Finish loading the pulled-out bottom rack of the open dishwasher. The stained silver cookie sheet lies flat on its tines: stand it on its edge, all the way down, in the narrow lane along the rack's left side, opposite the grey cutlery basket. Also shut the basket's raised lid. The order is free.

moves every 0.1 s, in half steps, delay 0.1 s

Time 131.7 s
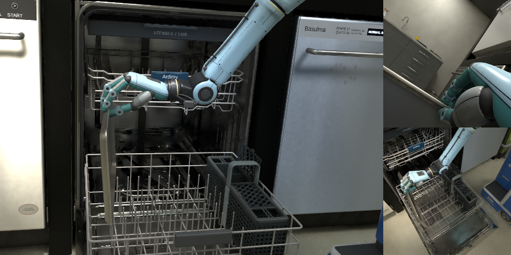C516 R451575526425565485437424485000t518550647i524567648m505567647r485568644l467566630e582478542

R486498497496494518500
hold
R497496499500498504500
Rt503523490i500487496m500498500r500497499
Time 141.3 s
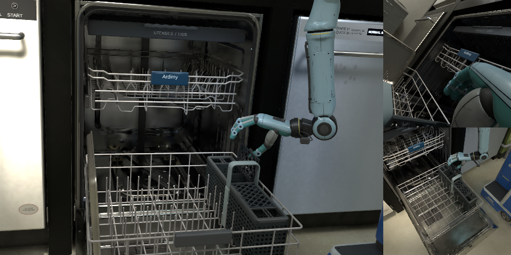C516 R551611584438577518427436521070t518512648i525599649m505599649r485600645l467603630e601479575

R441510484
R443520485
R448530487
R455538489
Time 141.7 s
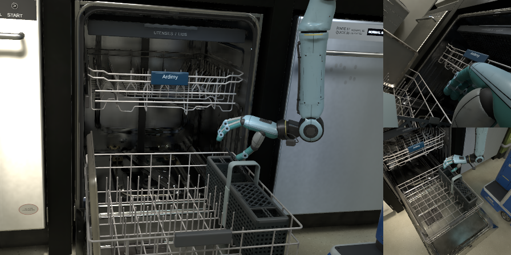C516 R540613581438577518426436521070t517512648i525599649m505599649r485600645l467603630e598480569

R469540490
R479538495
R489532498
R495528498e485528501
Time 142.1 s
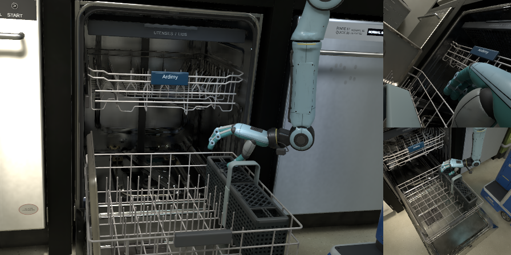C516 R534621580438577518426436521070t517512648i525599649m505599649r485600645l467603630e594488567

R497524499
R500524500
R502524499t499495500
R502522499t498490500
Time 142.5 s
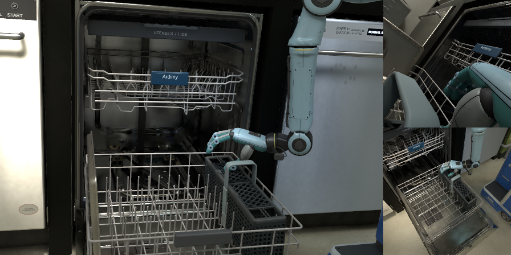C516 R534624579438577518427436522060t520521648i525599649m505599649r485600645l467603630e592491567

Rt497486500
Rt497483500
Rt496480500
Rt496478500
R503512501t495476500
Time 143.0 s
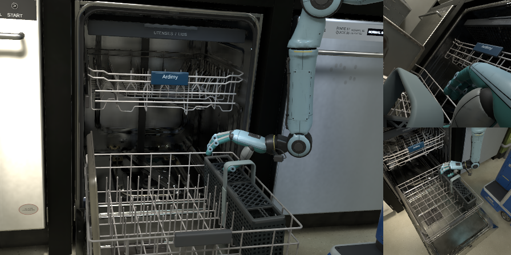C516 R534625579438577518427436522060t520522647i525599649m505599649r485600645l467603630e592492567

R503512501t495475500
R503504501t495475500
R504494500t496475500
R502472499t497475499
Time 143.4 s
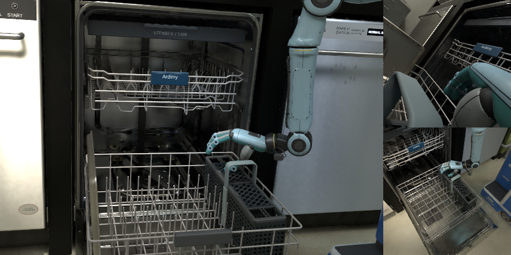C516 R534624579438577518426436522065t517516647i525599649m505599649r485600645l467603630e592491567

R500452496t498475498i500503500m500503500r500503500l500502500
R496426489t500478497i500507500m500507500r500507500l500505499
R489408483t502498500i500507500m500508500r500507500l500506498
R485402478t503511502i500505500
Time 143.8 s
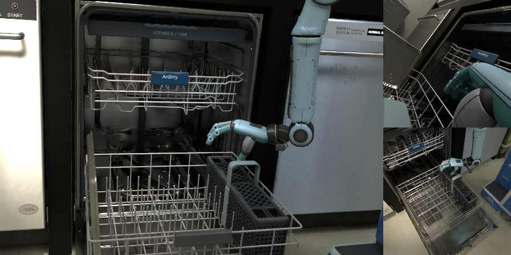C516 R533612578438577518427436521099t516489646i525605649m505605649r485606645l468608629e595479564

R485408476t502515502
R487428477t501510501
R490450485
R495474493t500502500
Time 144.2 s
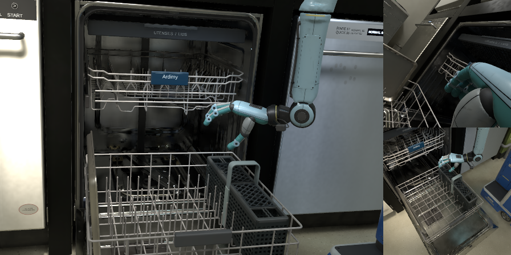C516 R531598574438577518427436521086t518503648i525607649m505608649r485607645l468607630e599465559

hold
hold
hold
hold
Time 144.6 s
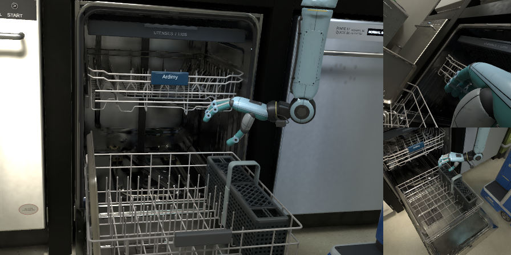C516 R530596573438577518426436521085t518504648i525607649m505608649r485607645l468607630e599464559

hold
hold
hold
hold
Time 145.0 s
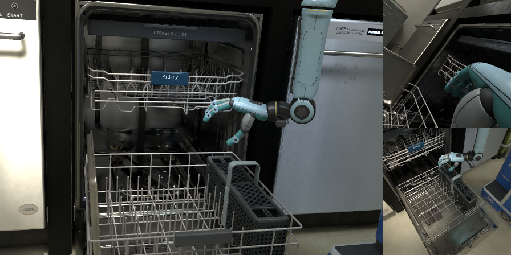C516 R530597573438577518426436521085t518504648i525607649m505608649r485607645l468607630e599464559

hold
hold
hold
hold
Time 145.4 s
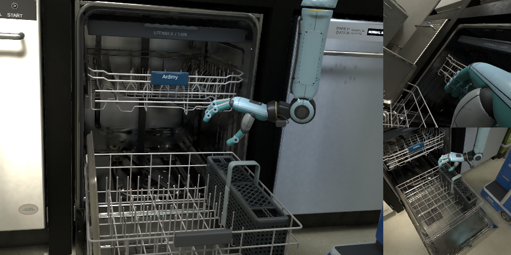C516 R530597573438577518426436521085t518504648i525607649m505608649r485607645l468607630e599464559

done
